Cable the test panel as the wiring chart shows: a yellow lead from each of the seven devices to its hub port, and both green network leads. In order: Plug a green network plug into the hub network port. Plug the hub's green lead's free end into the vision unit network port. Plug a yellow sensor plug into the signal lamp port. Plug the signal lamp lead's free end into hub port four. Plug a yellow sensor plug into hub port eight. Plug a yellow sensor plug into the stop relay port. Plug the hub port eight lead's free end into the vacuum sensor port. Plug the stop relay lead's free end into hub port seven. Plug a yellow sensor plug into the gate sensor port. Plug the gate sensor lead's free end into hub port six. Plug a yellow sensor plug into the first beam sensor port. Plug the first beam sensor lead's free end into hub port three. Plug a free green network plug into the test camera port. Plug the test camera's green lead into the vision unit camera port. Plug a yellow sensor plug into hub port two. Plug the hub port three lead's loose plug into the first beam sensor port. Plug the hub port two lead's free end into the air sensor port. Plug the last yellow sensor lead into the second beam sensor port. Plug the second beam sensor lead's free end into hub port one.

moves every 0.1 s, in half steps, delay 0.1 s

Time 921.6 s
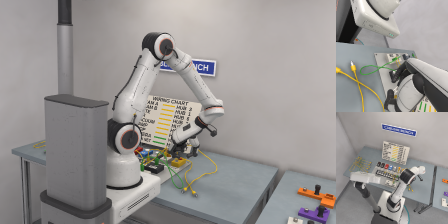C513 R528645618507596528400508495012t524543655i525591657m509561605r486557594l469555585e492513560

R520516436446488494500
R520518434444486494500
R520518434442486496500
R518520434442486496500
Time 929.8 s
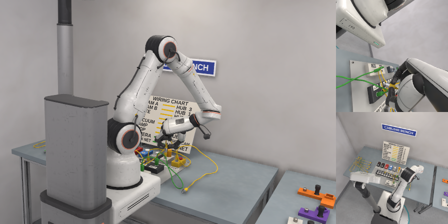C513 R504634630471585544404476484000t524551654i526580656m509564589r485562579l468560572e495515564

R460486581549528513500
R467488576545530511500
R474490569541530510500
R479492564537530508500
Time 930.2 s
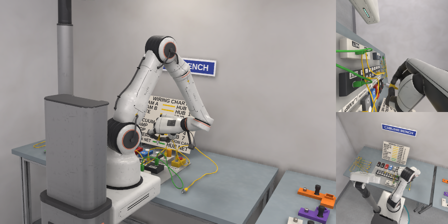C513 R496630650476562575405471494000t524551654i526580656m509564589r485562579l468560572e494516566

R482492556532530505500
R486490551528530504500
R489490545526530504500
R492492539524530502500
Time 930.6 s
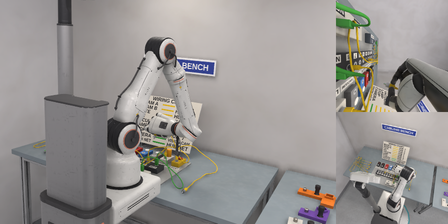C513 R492628664492543590406467508000t525551654i526580656m509564589r485562579l468560572e494517570

R495494536520530501500
R497492532516530500500
R500492528514528498500
R500492524512528498500
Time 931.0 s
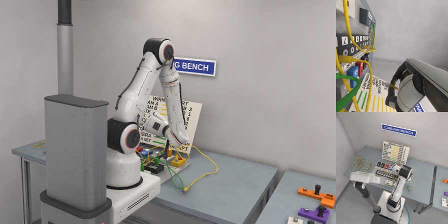C513 R492625673512530595410464523000t525551654i526580656m509564589r485562579l468560572e491518575

R501492522510530498500
R501492520508530497500
R501492518507528497500
R502490516505528497500
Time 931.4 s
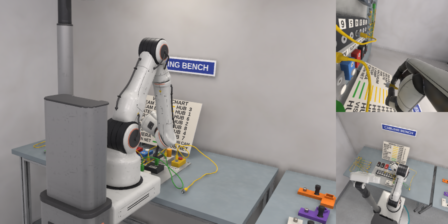C513 R494623678533523592416463539000t525551654i526580656m509564589r485562579l468560572e486518578

R502490512502530498500
R502492510498530498500
R505492509497532495500
R503492507497532495500
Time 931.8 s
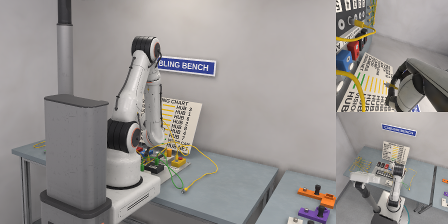C513 R495622681552522583426464556000t525551654i526580656m509564589r485562579l468560572e478517580

R501494504494532497500t505523488i504480489
R502496500490532499500
R500500498488532498500
R499506496486530498500
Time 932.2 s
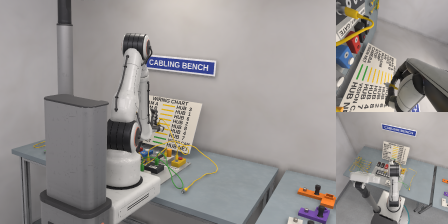C513 R497621682570524567440468574000t526552654i526580656m509564589r485562579l468560572e468514578

R497510493484530500500
R496514489482530501500
R494520487480528501500
R492524487480526501500
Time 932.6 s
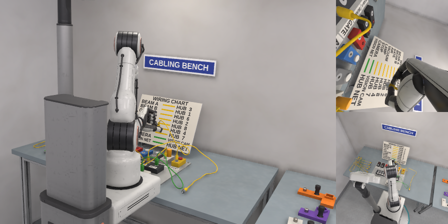C513 R497624680583531546459478588000t526552654i526581657m509564589r485562579l468560572e461513576

R490528484477526503500
R490534484479522503500
R490536486481518503500
R492540487485514504500t502520489i504480488l501500500
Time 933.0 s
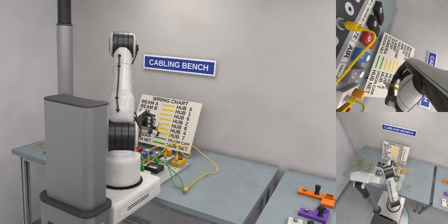C513 R496630676589537525476492597000t526552654i526581657m509564589r485562579l468560572e456514578

R496542489490510502500
R499540494t502517491i503483490m500500499
R500534498498502502500t501513494i501487493m500501498r500501498l500500499
R500524498t501510495i502489494
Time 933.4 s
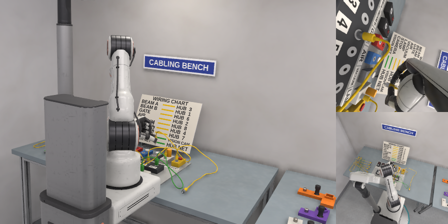C513 R495640674590540515484500599000t526552654i526581657m509564589r485562579l468560572e453518584

R500516498r500500499
Rt501510495i502490495m500499501l501500500
Rr500500501l501500501
Rr500500501
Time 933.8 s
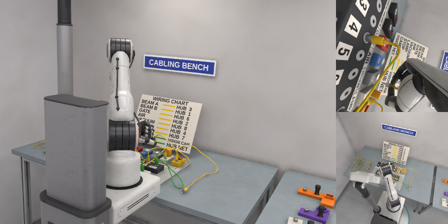C513 R495644674590541514484500599001t526551654i526581657m509565587r485562578l468560571e452520587

hold
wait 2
R503500496
hold
R503498496
